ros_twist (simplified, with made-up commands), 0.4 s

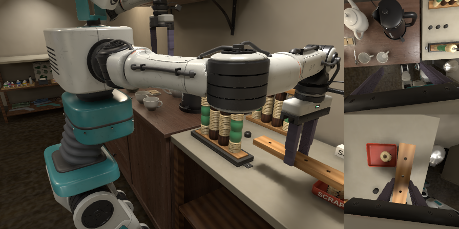R 410 -515 104, 0 0 -100, -100 8 0, 47. L 400 140 314, 0 0 -100, 0 -100 0, 128. Base. Camera -153 -771 443, 51 78 -37, 83 -56 -2

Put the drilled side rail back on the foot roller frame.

right_twist: {linear: {x: 0.135, y: 0.132, z: 0.129}, angular: {x: 0.00, y: 0.00, z: 0.00}}
right_gripper: {position: 0.037}
left_twist: {linear: {x: 0.000, y: 0.000, z: 0.000}, angular: {x: 0.00, y: 0.00, z: 0.00}}
left_gripper: {position: 0.128}
cmd_vel: {linear: {x: 0.000, y: 0.000}, angular: {z: 0.000}}
